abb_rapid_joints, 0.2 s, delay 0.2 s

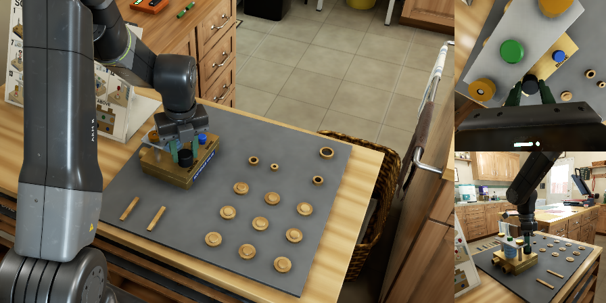R joints -16 42 97 0 42 150, 509 62 917, 0 0 -100, 71 -70 0, 36. Torso joints 508. Base. Camera -120 -365 1677, 63 32 -71, 44 -90 -1
MoveAbsJ [-16.0,41.5,97.1,0.1,41.5,150.4], vmax, fine, tool0;
g_MoveTo 35.5;
Set_torso [508.2];
Set_base [0.0,0.0,0.0];

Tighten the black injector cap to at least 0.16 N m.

MoveAbsJ [-16.1,41.5,97.1,0.1,41.6,148.5], vmax, fine, tool0;
g_MoveTo 50.5;
